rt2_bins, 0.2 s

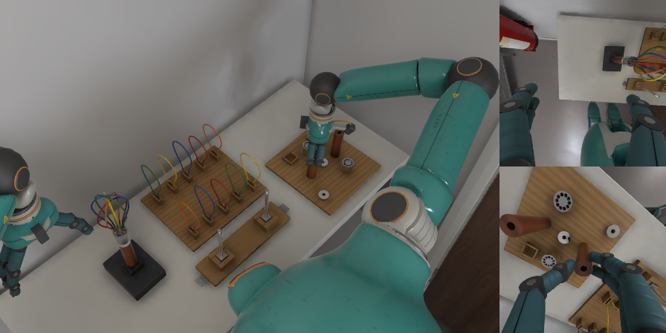R 363 -442 98, 1 0 -100, -59 80 -1, 18, tips 0 -19 146, 12 16 147, -12 18 147. L 430 209 352, 2 1 -100, 0 -100 -1, 126, tips 0 75 145, 12 -74 147, -12 -74 147. Base. Camera -105 275 1155, 42 -43 -80, -72 -70 0

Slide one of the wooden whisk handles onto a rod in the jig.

0 128 128 128 128 128 128 250 128 135 125 128 124 126 128 127 127 128 128 128 128 128 128 0 128 128 128 128 128 128 128 128 128 128 128 128
